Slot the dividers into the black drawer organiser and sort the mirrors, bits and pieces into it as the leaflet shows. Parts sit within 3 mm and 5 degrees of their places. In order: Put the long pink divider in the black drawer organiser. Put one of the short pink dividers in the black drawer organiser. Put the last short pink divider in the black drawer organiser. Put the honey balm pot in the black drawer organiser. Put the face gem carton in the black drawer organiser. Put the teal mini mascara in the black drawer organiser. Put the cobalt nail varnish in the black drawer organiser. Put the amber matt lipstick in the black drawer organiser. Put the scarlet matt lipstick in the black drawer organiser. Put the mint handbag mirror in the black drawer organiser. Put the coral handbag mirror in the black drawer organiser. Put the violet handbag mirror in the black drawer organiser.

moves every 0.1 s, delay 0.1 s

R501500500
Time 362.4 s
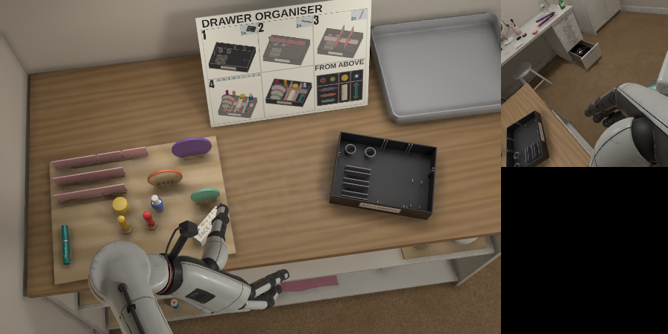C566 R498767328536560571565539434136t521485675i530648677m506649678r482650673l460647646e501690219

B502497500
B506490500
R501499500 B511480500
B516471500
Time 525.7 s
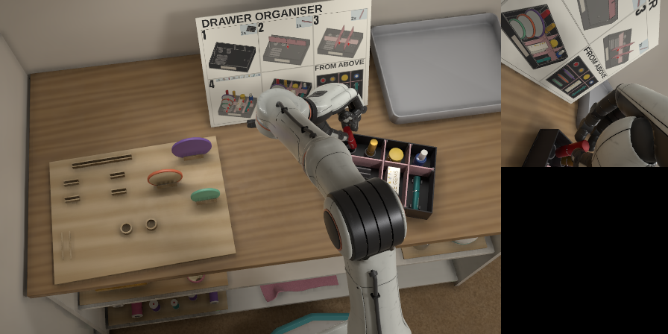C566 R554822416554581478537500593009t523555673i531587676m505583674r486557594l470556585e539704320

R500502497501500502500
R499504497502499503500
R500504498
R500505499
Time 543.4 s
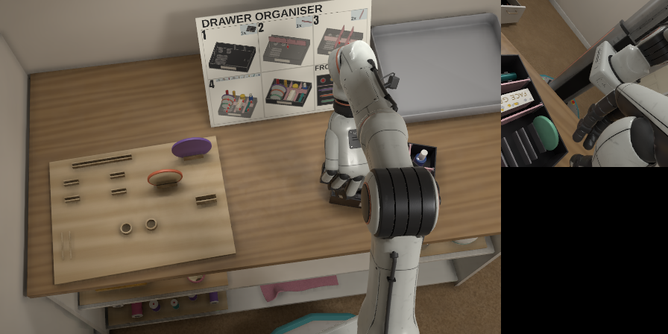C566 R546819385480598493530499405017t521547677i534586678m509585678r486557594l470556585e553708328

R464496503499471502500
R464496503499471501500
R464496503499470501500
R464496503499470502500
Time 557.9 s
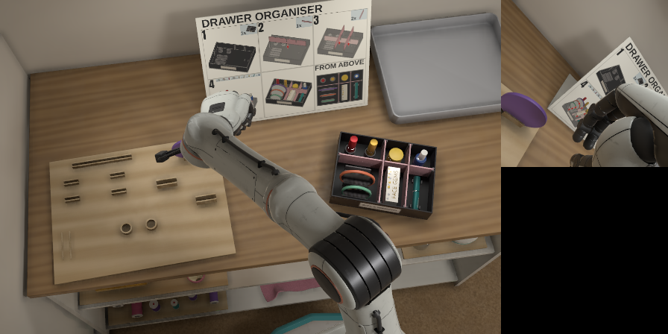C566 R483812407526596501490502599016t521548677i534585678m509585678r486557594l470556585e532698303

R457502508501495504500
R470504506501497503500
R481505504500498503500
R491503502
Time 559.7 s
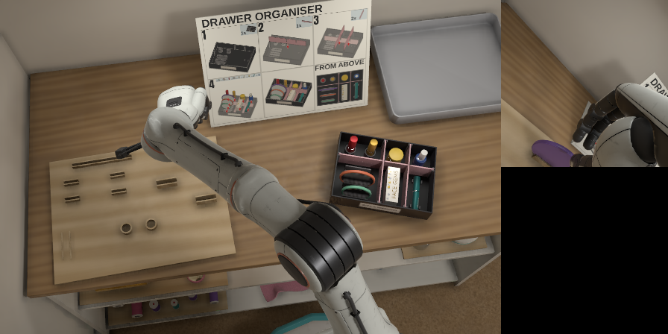C566 R460814411520598504483500598016t521548677i534585678m509585678r486557594l470556585e522704310

R500521498
R501517498
R502510499
R501502499
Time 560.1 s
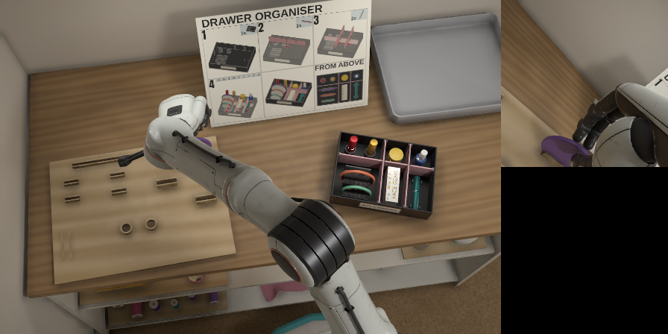C566 R460823411521598504482500598016t521548677i534585678m509585678r486557594l470556585e520707312

hold
hold
Rt500503500i499498500m499498500
Rm499496499
Rt500503500i499498500
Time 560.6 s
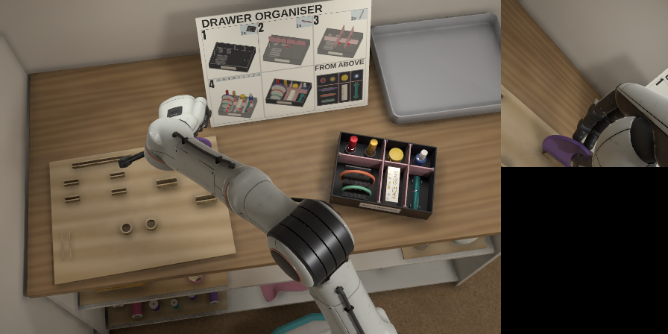C566 R460823411521598504482500598014t521549677i533584678m509584678r486557594l470556585e520706312

Rt501504500i499498500m499496498
Rt501504500i499498500m499496499
Rt501505499i499497499m499497498
Rt501506499i499496499m499497499
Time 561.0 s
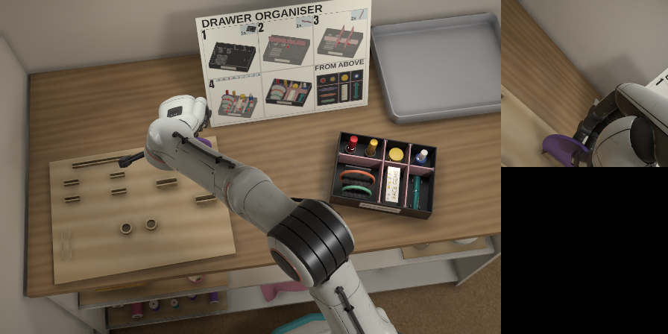C566 R460823411521598504482500598006t521553677i532582678m507579676r486557594l470556585e520706312

Rt501507498m499496498
Rt500507498i499497499
Rt500508498i499496499
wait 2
R502487500t500509497i499496498
R504476499500502500500
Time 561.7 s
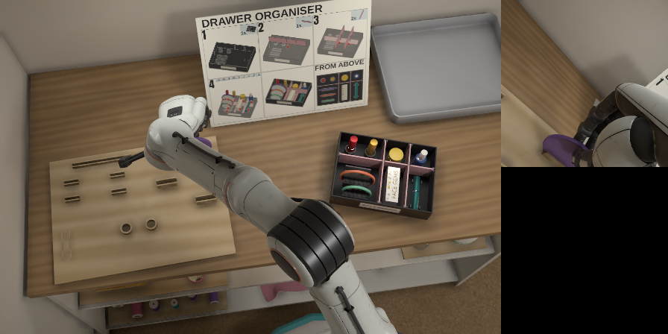C566 R460823411520598504482500598003t521555677i531579677m506579676r486557594l470556585e520706312

R513473499500512500500
R523480498499522500500
R529486498499527500500
R533490497500530500500
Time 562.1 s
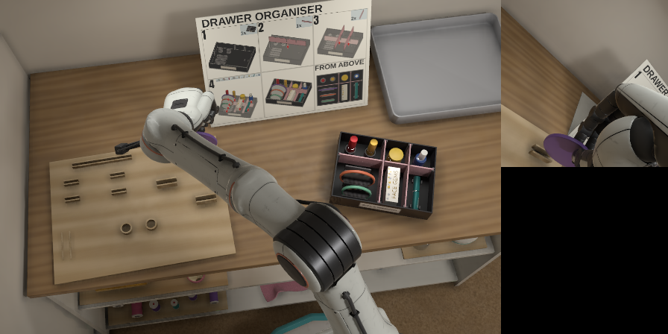C566 R465813410520598500499500600003t521556676i530580677m506579676r486557594l470556585e522704310

R535493497500531499500
R534494497499531499500
R534495497499532499500
R534496497499531498500
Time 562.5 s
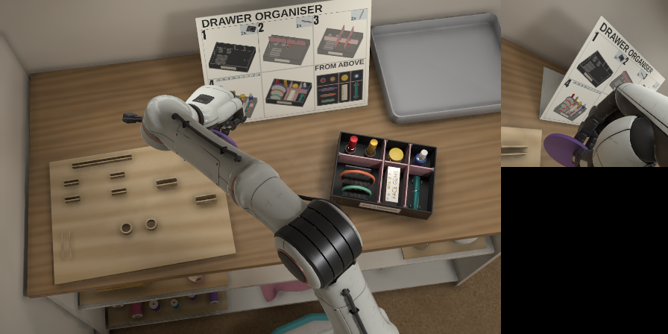C566 R479810409517598491544501590003t521556676i530580677m506579676r486557594l470556585e522705312

R534497497498531498500
R535497497498531499500
R536497497499531499500
R536497496499531499500
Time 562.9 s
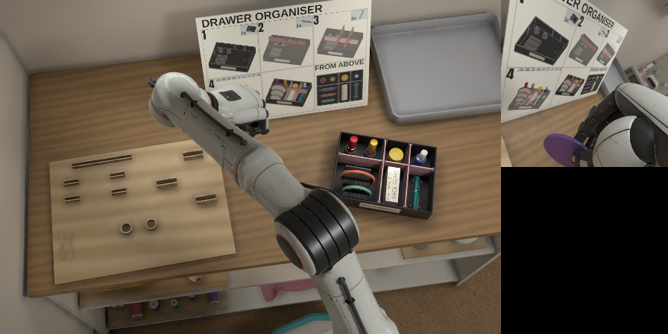C566 R493808407511598483580501560003t521556676i530580677m506579676r486557594l470556585e522708317

R535498496499531499500
R535498496499531499500
R536499496499532499500
R536499496498531500500
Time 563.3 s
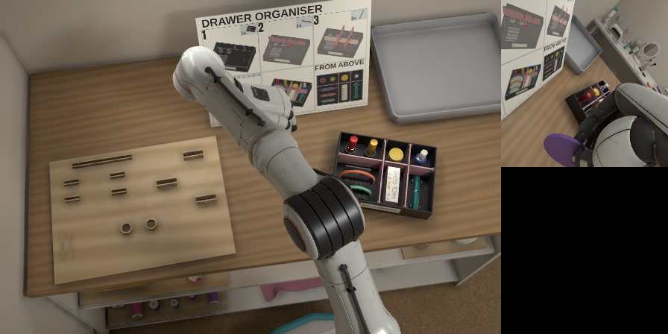C566 R509807405501598480599501511003t521556676i530580677m506579676r486557594l470556585e527712325

R536499496498531500500
R536499495499531500500
R536499495499531499500
R536499495499531499500
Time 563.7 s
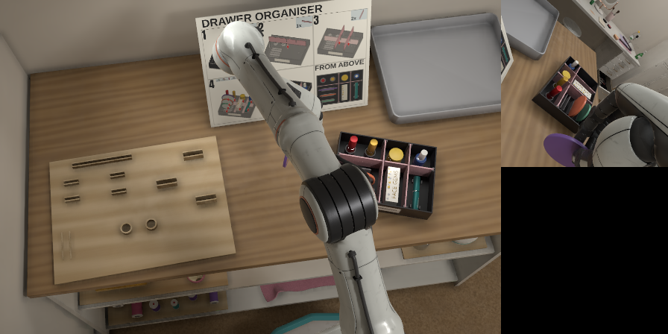C566 R522807404492598481595502470003t521556676i530580677m506579676r486557594l470556585e532713330

R535500494499531500500
R535500494499531501500
R535500494499531500500
R535500494499531500500
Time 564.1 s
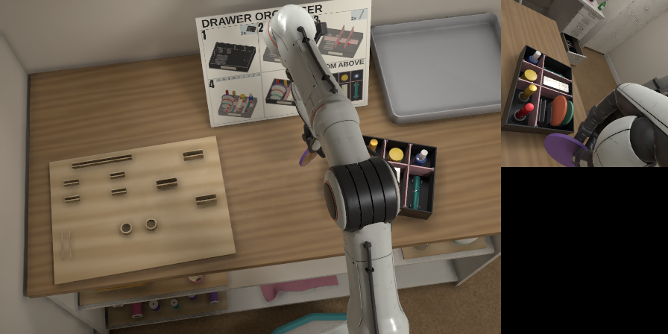C566 R538806402483598487566502425003t521556676i530580677m506579676r486557594l470556585e545714335

R534500494500531500500
R534500494500531500500
R533501493500530500500
R533503493500530501500
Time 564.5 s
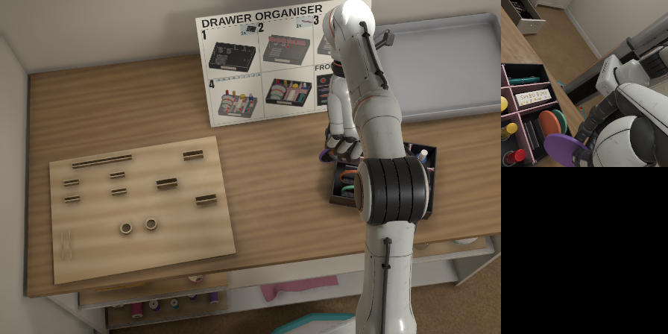C566 R551807401480598495530502405003t521556676i530580677m506579676r486557594l470556585e553714335

R529505494500527501500
R523509495500521500500
R513514497500512500500
R504517498
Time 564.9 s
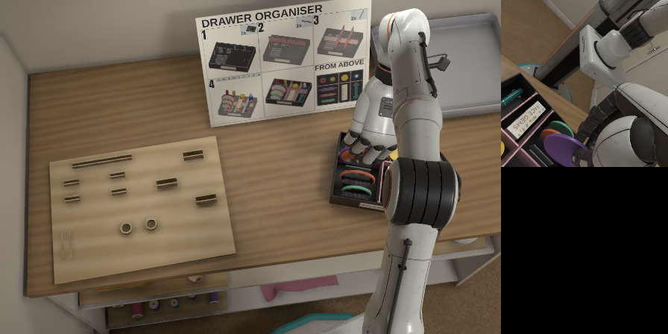C566 R563810400479598503490501401003t521556676i530580677m506579676r486557594l470556585e563713334

R500511499
hold
hold
hold
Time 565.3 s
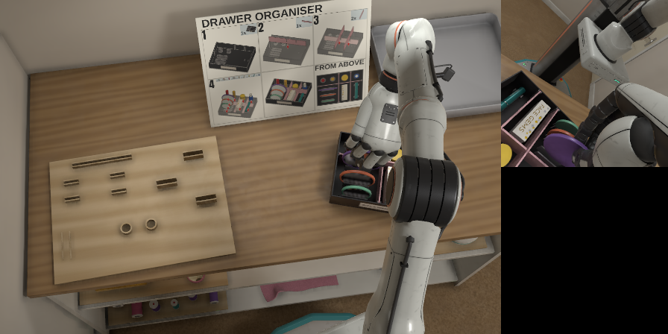C566 R565815400479598504486501401003t521556676i530580677m506579676r486557594l470556585e564714335

hold
R499499498
R498499498
hold
hold
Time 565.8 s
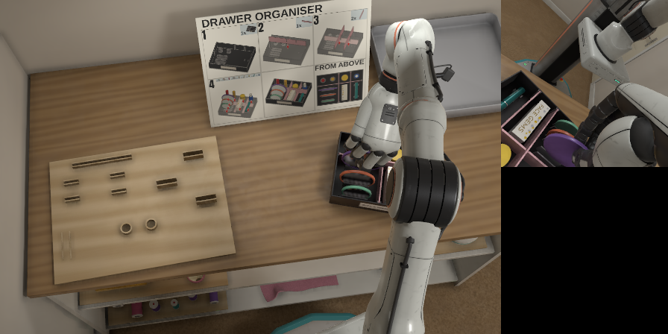C566 R564815399479598504486501401003t521556676i530580677m506579676r486557594l470556585e564714335

hold
R500500499
R499503500499500499500
R499504501499500498500
R499504501499500498500
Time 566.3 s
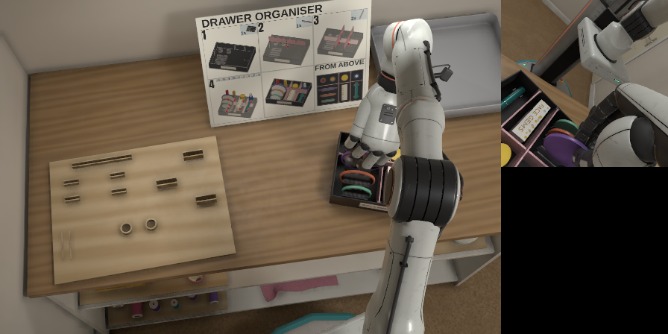C566 R564816399480598503487500401003t521556676i530580677m506579676r486557594l470556585e564714335

R500504500
R500505499
R500505498
R500504499
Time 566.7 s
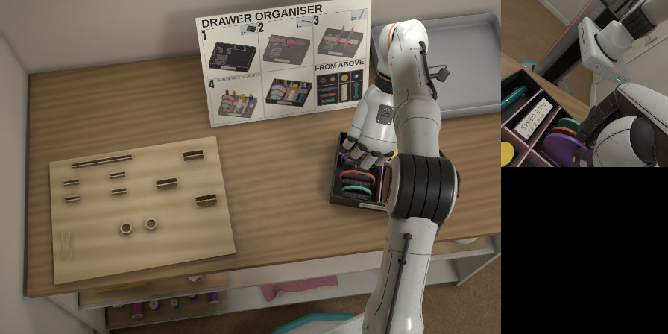C566 R564818400481598502487500401003t521556676i530580677m506579676r486557594l470556585e563716337

R500504499
R500504499
R500504499
R500504499
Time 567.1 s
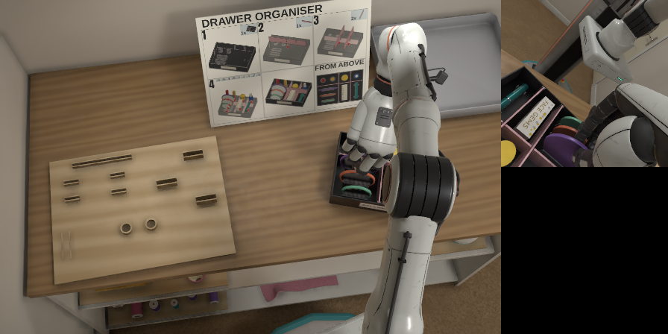C566 R564821400481598502487500401003t521556676i530580677m506579676r486557594l470556585e564717337

R500505499
R500505499
R500504499
hold
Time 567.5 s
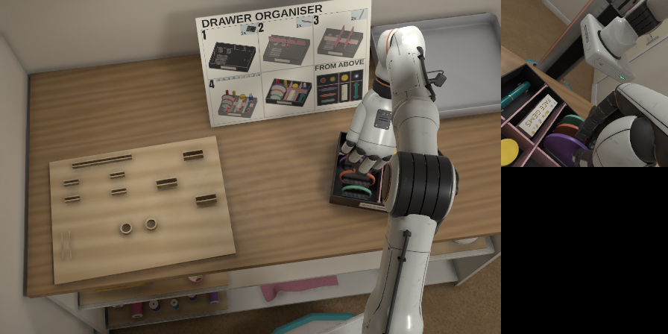C566 R564823400481598502487500401003t521556676i530580677m506579676r486557594l470556585e564717338

R500499499
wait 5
R500499498t499498500i500502500m500502500
Rt500499499i499502500
Rt500499499m501502500
